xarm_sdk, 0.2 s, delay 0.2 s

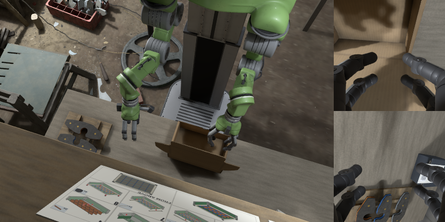R 483 -190 179, 41 7 -91, 88 24 41, 76, tips 18 -46 146, 18 46 147, -18 46 146, -18 -46 147. L 423 165 168, 42 -7 -90, 0 100 -8, 35, tips 18 26 146, 18 -25 146, -18 -25 146, -18 26 147. Base. Camera 833 99 1400, -36 -13 -92, -32 95 -2
right.set_servo_cartesian([482.8, -190.1, 178.7, 155.6, 2.1, 104.3])
right.set_gripper_position(513)
right.move_thumb(18.2, -46.4, 146.5)
right.move_index(18.4, 45.8, 146.6)
right.move_middle(-18.4, 46.1, 146.4)
right.move_ring(-18.4, -45.8, 146.8)
left.set_servo_cartesian([423.3, 164.8, 167.6, -174.9, 25.0, -177.9])
left.set_gripper_position(236)
left.move_thumb(18.4, 25.8, 146.4)
left.move_index(18.4, -25.2, 146.1)
left.move_middle(-18.4, -25.4, 146.5)
left.move_ring(-18.4, 25.9, 146.6)
base.move(0.0, 0.0, 0.0)

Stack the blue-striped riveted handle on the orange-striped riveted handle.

right.set_servo_cartesian([506.1, -258.1, 166.8, 160.5, 1.3, 100.7])
right.set_gripper_position(511)
right.move_thumb(18.2, -46.1, 146.1)
right.move_index(18.4, 45.9, 146.6)
right.move_middle(-18.4, 46.2, 146.2)
right.move_ring(-18.4, -45.5, 146.6)
left.set_servo_cartesian([423.5, 165.6, 167.2, -174.8, 25.0, -177.8])
left.set_gripper_position(238)
left.move_thumb(18.4, 25.9, 146.4)
left.move_index(18.4, -25.1, 145.8)
left.move_middle(-18.4, -25.6, 146.6)
left.move_ring(-18.4, 26.0, 146.6)
base.move(-0.3, 0.2, 0.0)
